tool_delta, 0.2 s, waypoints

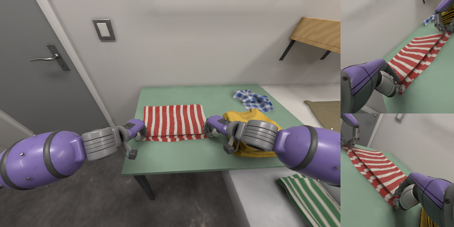R 171 429 302, -8 98 19, -39 -21 90, 0, tips 15 42 123, 22 57 126, 5 57 126, -13 57 122. L -124 430 286, 6 98 20, -29 21 -94, 0, tips 16 -44 122, 21 -60 126, 3 -55 125, -13 -58 122. Base. Head 0 45. Camera 1251, 0 71 71, 100 0 0

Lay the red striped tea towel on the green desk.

R500496499500500500534t500478501i499516498m499515499r501508499 L499504499500500500534t500525502i500487498m501483500r501491499
